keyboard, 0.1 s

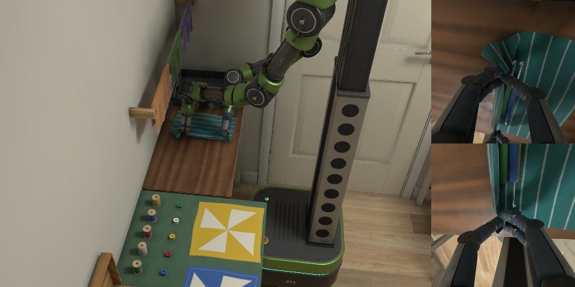R 43 1465 1671, -10 98 -16, 13 17 98, 0, tips 0 -8 145, 12 4 147, -12 4 146. L -127 1464 1694, -12 98 -15, 13 17 98, 0, tips 0 5 146, 12 -5 148, -12 -7 147. Base. Camera 1506, 0 68 74, 100 0 0

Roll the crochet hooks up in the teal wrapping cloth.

R> r1 k1 L> a1 f1 w1 k1
